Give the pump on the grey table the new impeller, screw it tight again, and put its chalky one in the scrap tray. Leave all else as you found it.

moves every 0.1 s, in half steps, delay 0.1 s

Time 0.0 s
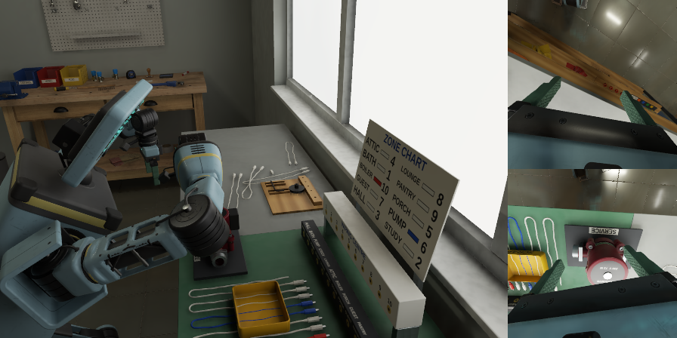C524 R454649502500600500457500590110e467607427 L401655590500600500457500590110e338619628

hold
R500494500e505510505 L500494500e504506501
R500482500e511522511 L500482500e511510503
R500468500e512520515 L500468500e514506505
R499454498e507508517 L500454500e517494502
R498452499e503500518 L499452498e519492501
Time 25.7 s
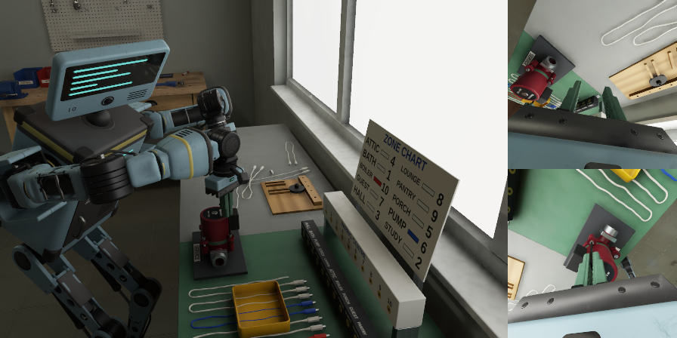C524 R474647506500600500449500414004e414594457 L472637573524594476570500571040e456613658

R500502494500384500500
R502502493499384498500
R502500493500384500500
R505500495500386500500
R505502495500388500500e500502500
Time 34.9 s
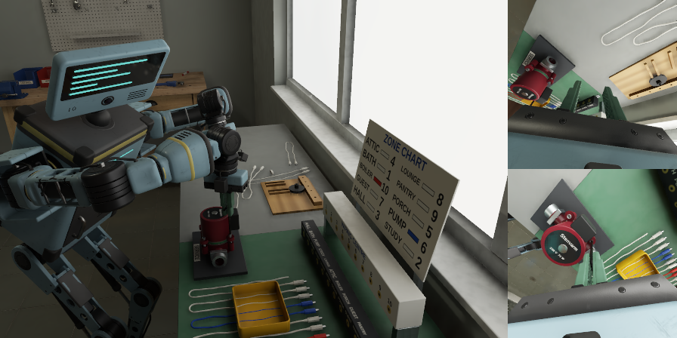C524 R475645504500600500591500459004e414597455 L472637573524594476570500571040e456613658

R497500505500612500500
R497500505500614500500
R497500505500616500500
R500500506500618500500
R500500506500618500500e500482508
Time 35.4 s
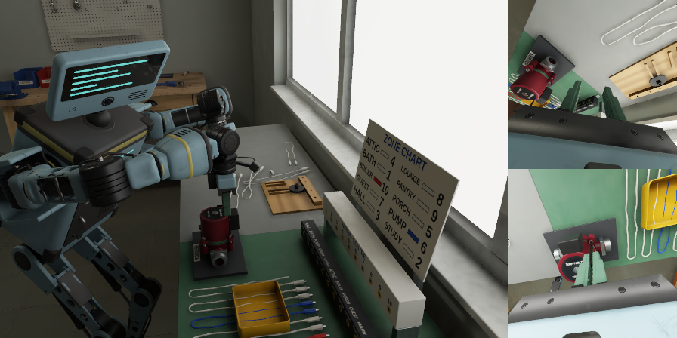C524 R474645505500600500507500400004e414594456 L472637573524594476570500571040e456613658

R502500506500618500500
R503500505500616500500
R505500503500616500500
R505500503500618500500
R505500503501616502500
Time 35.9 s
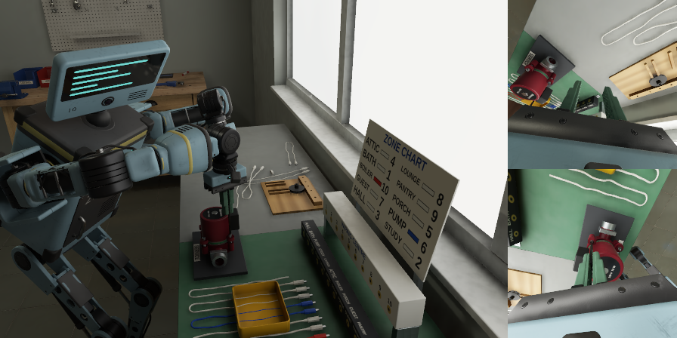C524 R474645506500600500414500449004e413591458 L472637573524594476570500571040e456613658

R505500503500594500500e499482511
R502502501500548500500
R500504500500514500500
R499510498
R499510498
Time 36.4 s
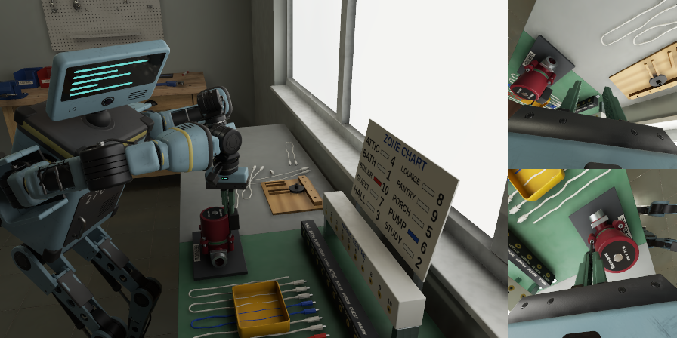C524 R475646507500600500401500512004e413588459 L472637573524594476570500571040e456613658

hold
hold
R498502501500452500500
R496502499500402500500
R495502497500384500500
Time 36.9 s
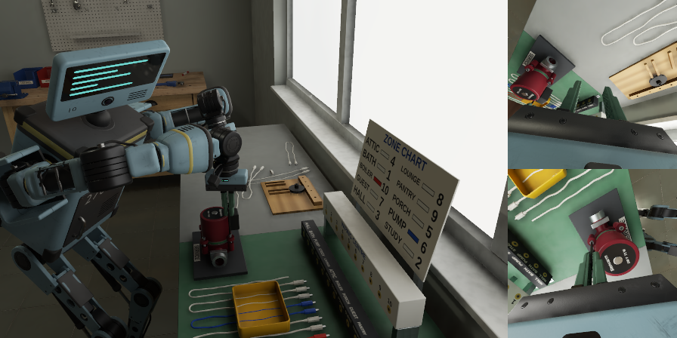C524 R475647506500600500400500498004e414589459 L472637573524594476570500571040e456613658

R497502495500384500500
R497502495500384500500
R498502494500384500500
R498502492500382500500
R500502492500382500500e501508496
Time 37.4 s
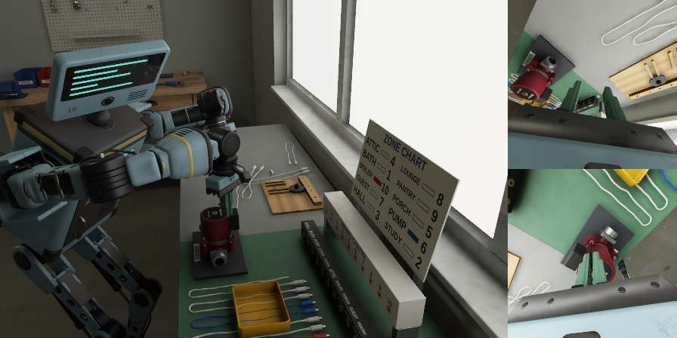C524 R474647506500600500456500410004e414594456 L472637573524594476570500571040e456613658

R502502493500384500500e499506496
R502502493499386498500
R505502495499386498500
R505502495500388500500
R505502497500388500500
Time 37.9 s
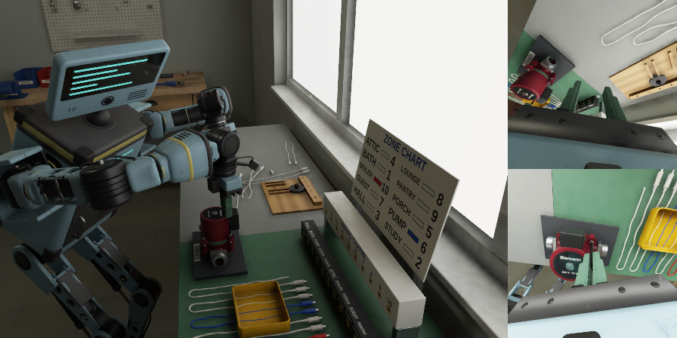C524 R474647504500600500560500420004e414597455 L472637573524594476570500571040e456613658

R505502497500388500500
R506502498500390500500
R506502500500388500500e503504505
R506502500500388500500
R507502502500386500500
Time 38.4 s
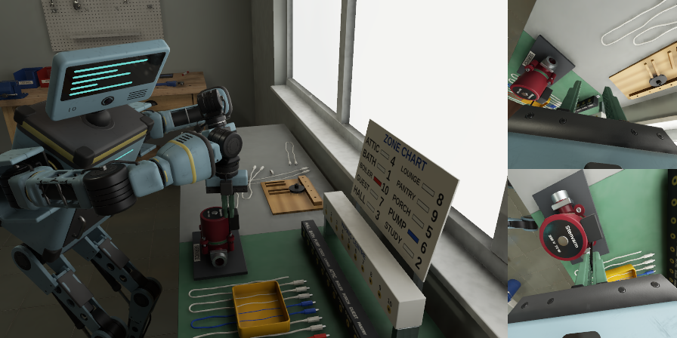C524 R475647504500600500599500513004e415599456 L472637573524594476570500571040e456613658

R505502503499384498500
R503502503499382498500
R503502503500384500500
R503502503500384500500
R502502506500382500500
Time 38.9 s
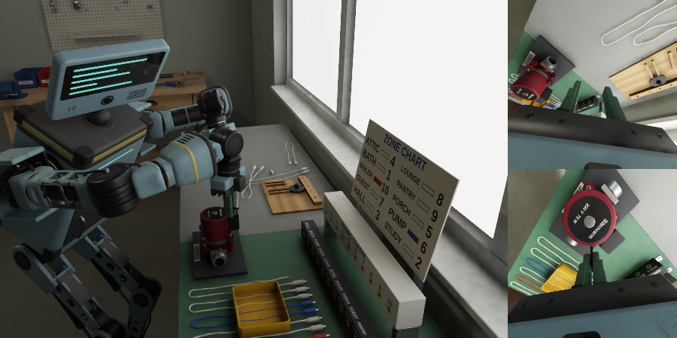C524 R476647505500600500534500594004e416602457 L472637573524594476570500571040e456612658

R499502504500384500500
R499496504500418500500
R499490502
R499486498500528500500e499484502 Le500498500
R501490496500582500500e498482501
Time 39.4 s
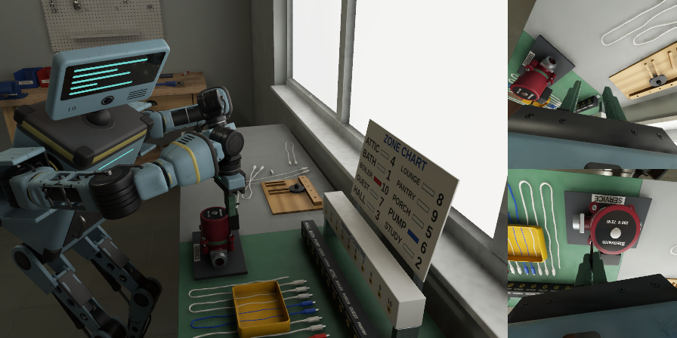C524 R476646506500600500455500589004e417603458 L473637573524594476570500571040e456612658

R503496495500610500500
R501498496500616500500
R498502494500616500500
R498500494500616500500
R497500495498616501500
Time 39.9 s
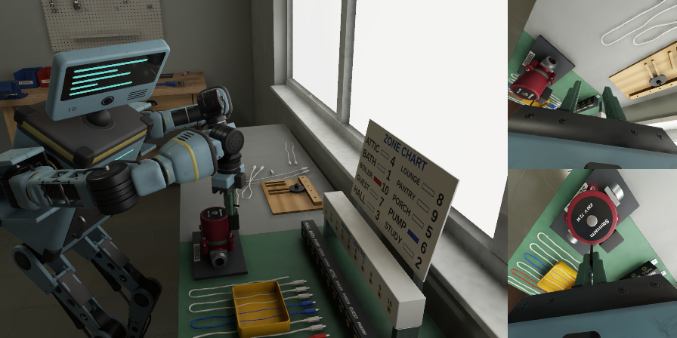C524 R476645504500600500547500588004e416600457 L473637573524594476570500571040e456612658

R495500497498616501500
R495500497500616500500e495484495
R495500497500614500500
R496498499500612500500
R494500502500610500500
